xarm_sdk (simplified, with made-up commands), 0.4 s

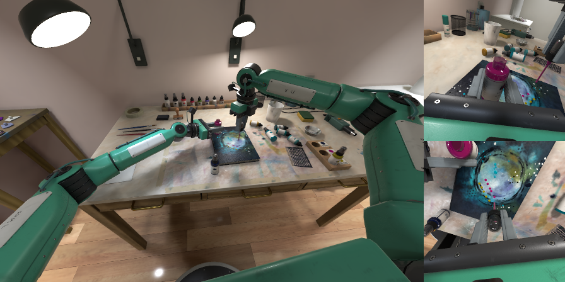R 609 -239 140, 0 0 -100, 48 -88 0, 22. L 697 -166 92, 27 -95 -17, -96 -28 2, 32. Base. Camera 139 -18 498, 74 -15 -66, -20 -98 0
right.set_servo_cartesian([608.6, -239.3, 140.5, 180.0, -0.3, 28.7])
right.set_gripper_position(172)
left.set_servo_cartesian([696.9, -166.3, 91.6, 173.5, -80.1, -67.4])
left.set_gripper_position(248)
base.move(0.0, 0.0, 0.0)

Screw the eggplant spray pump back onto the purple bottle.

right.set_servo_cartesian([607.1, -241.4, 141.3, 180.0, -0.3, 28.7])
right.set_gripper_position(1)
left.set_servo_cartesian([696.9, -166.3, 91.7, 173.6, -80.1, -67.5])
left.set_gripper_position(172)
base.move(-0.2, -0.1, 0.0)
